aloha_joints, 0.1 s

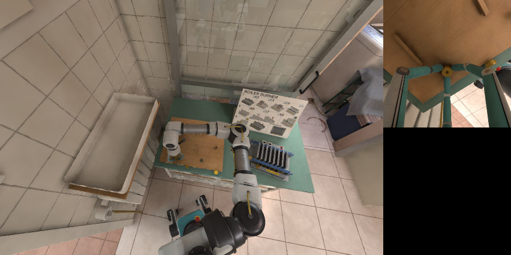R joints 88 33 -86 102 -99 91 76, 498 -46 21, 0 0 -100, -99 14 0, 22, tips 0 -17 199, 15 9 200, -15 9 199. Torso joints 246. Base. Camera 159 -30 993, 47 -18 -86, -36 -93 0
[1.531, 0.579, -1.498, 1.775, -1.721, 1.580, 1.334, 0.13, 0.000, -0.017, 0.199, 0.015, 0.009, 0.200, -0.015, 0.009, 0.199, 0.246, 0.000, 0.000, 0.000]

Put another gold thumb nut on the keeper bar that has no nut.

[1.531, 0.580, -1.498, 1.776, -1.722, 1.580, 1.334, 0.03, 0.000, -0.004, 0.195, -0.004, -0.002, 0.193, 0.002, -0.001, 0.193, 0.246, 0.000, 0.000, 0.000]
